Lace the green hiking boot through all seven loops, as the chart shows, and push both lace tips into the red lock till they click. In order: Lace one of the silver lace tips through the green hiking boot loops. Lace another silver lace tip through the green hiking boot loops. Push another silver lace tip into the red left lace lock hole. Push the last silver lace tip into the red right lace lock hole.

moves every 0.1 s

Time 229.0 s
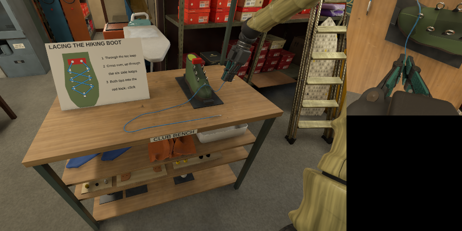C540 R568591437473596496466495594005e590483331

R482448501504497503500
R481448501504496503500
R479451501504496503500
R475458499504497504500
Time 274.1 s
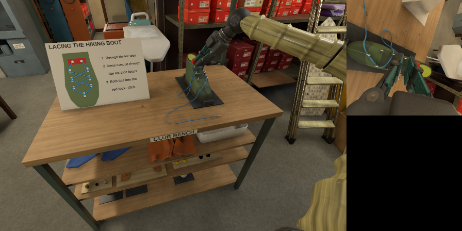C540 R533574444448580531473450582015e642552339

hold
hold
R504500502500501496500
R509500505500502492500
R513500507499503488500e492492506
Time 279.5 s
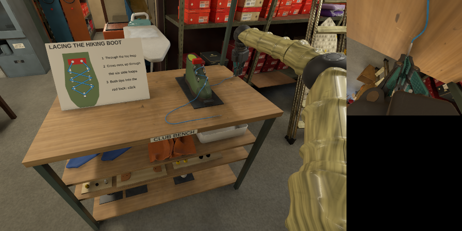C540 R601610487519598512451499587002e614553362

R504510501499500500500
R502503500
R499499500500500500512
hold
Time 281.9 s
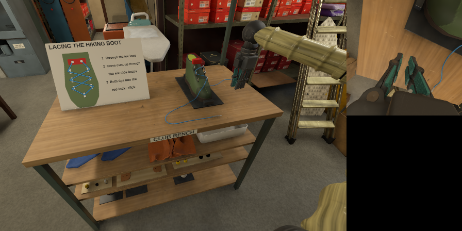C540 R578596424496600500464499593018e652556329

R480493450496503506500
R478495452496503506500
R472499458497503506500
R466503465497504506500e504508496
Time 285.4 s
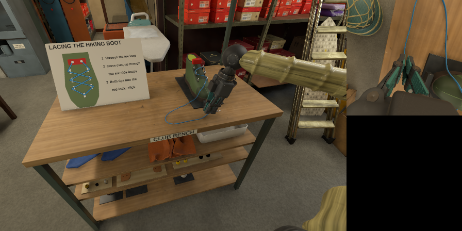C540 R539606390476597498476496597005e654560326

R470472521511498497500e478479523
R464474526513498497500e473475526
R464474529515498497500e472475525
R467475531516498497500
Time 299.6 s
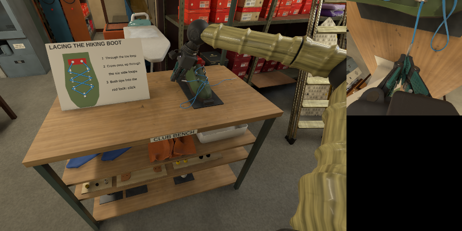C540 R501590426465592519509523403002e623547354

R460532491487494497500e461502526
R465536493487494496500e463506524
R472535495489494497500e467509521
R485529497493496498500e481509512
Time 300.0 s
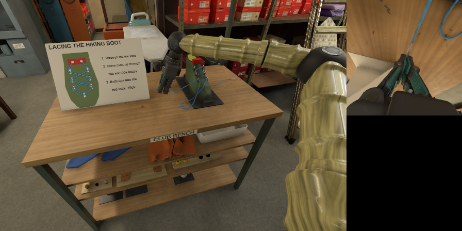C540 R486605423470595498519504402002e608549364

R498521499496498499500e494509505
R505513500
R505507501
R503503500
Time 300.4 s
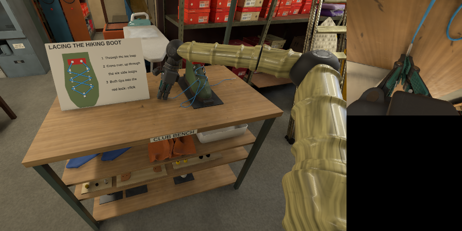C540 R486611423471595494520500402002e606551365

R501500500500500499512
hold
hold
hold
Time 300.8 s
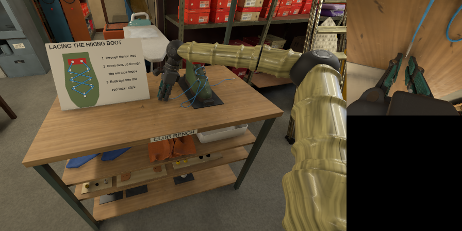C540 R487612423471596494520500402018e606551366

R500499500
R503497500501500496500
R507494501502500491500
R511494502503500487500
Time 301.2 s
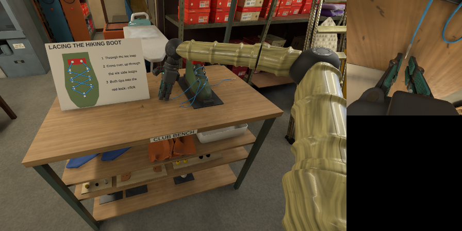C540 R488611424477597495520500402018e605549366

R515496503503500484500e486484502
R516498503504500482500e484485503
R517500503504500481500e483485503
R517499503504500482500e482484503
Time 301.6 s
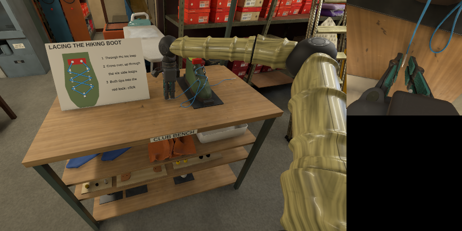C540 R495610425502600500521500402018e599542367

R517500503503500482500e483486502
R513500502503500485500e484488502
R510500502503500488500e487491502
R506499501502500493500
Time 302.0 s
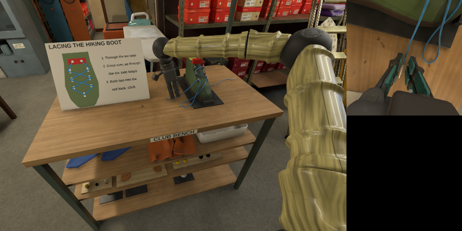C540 R502610427523597505520500402018e593537367

hold
R500500499500500499500
hold
hold
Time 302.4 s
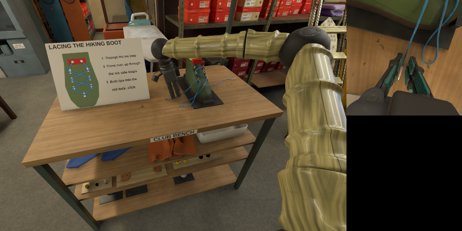C540 R502610427525597505520500402018e592537367

hold
R500503500500500500497
R500506501500500500497
R500506500
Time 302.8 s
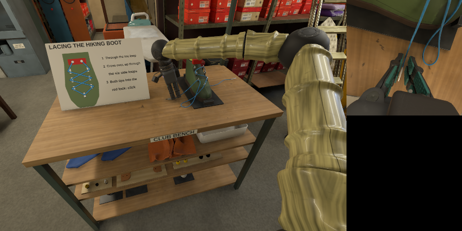C540 R502612427525597505520500402015e592537368

R500505500
hold
hold
R500501500500500500492
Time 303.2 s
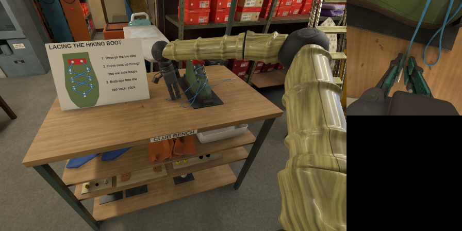C540 R502612427525597505520500402012e592537368

R500501499500500500492
R500500499500500500494
hold
hold
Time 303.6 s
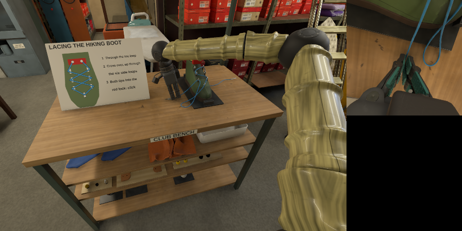C540 R502613427525597505520500402005e592537368

hold
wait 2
R499493500
R498484499500498499500e498495499
R496470496501495498500e498489497
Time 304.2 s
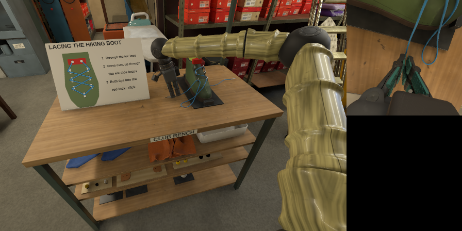C540 R502608426526596506523500403005e592536367

R494459492501491497500e497482494
R491451489501487496500e495476492
R489448487501484494500e492474492
R488446486502483494500e489464487
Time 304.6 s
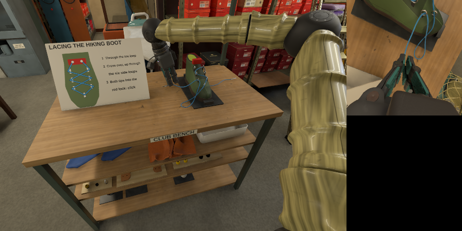C540 R498587422530594514542500409005e590527364

R489447486502483494500e489459483
R489446485502483494500e489455479
R488446485503482495500e490455476
R488446485503482495500e493465479
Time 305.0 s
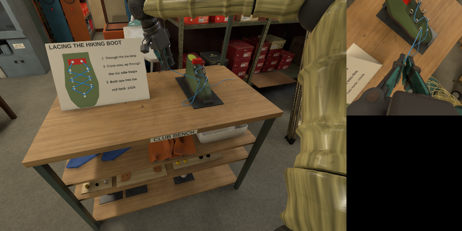C540 R493564416532591526565499424005e586508356

R489446485503483495500e494466477
R489448486503483496500e494463473
R488447485504482496500e497469475
R488446484505482496500e500478480
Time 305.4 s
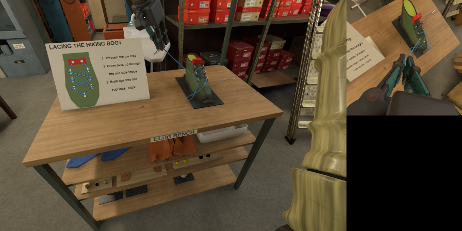C540 R488541410529587539583498444005e584494345

R489447485505483496500e502483483
R490447485505483497500e503484483
R490447484505482497500e504485483
R490447484505482497500e505487484
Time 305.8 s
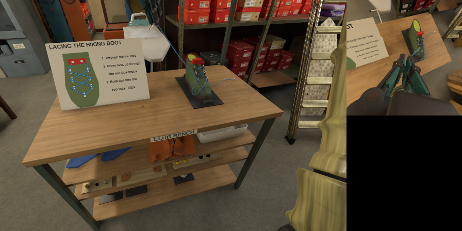C540 R484517403521583552594497467005e585487338

R489447485506482498500e505488485
R489448485506483499500e505489485
R490448484506483499500e506490486
R491452486505482499500e507493489
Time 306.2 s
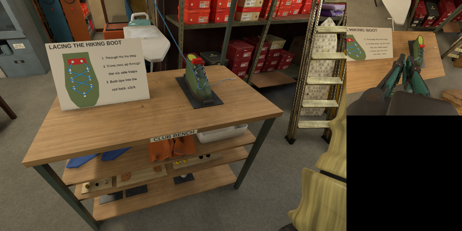C540 R479495396507577563600496493005e587482331

R494461490505482498500e509498493
R499481497503482497500
R503501503501481497500
R507518509499481497500
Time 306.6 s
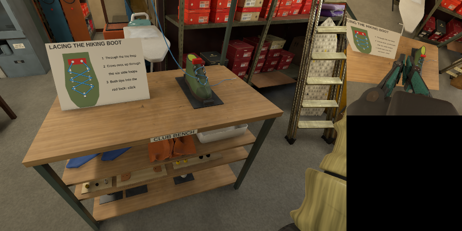C540 R479489395492575566598492520005e593483330

R510528513499482496500e527527515
R511533514498481495500e527530516
R511533514498481495500e525529514
R511532513499482495500e524529512
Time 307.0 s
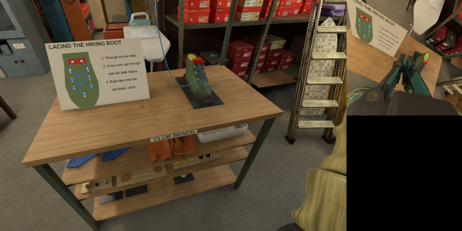C540 R484503401480577560587486547005e604495336

R510532512499482495500e523529512
R510532513499481495500
R511533513500481495500
R511532513501482495500
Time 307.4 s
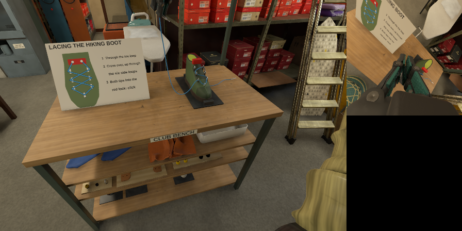C540 R489517407470579553570480569005e613507340

R511532512501482495500e518528508
R511532512501482495500e517529508
R511532513501482496500e516528506
R511532512502481496500e516527504
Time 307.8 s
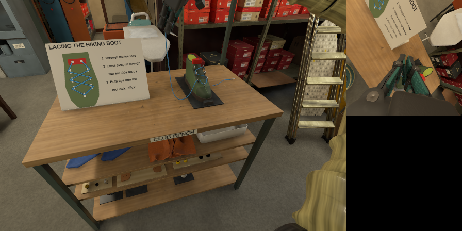C540 R494531412462581546547474585005e621519343

R511532512502481495500e516526503
R511532512503482495500e514525503
R511532512503482496500
R511532511503482496500
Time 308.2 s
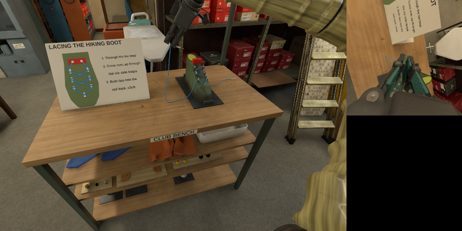C540 R499545418456582538520468593005e627530345

R511531511503481497500
R511532511504481497500
R512533512504482497500
R513532511504482497500e510524501
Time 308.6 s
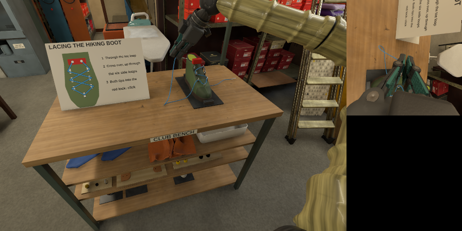C540 R503558422451582530495463593005e631539345

R514531510504481497500
R519528507505482498500
R523526503505482498500
R527523499505482499500
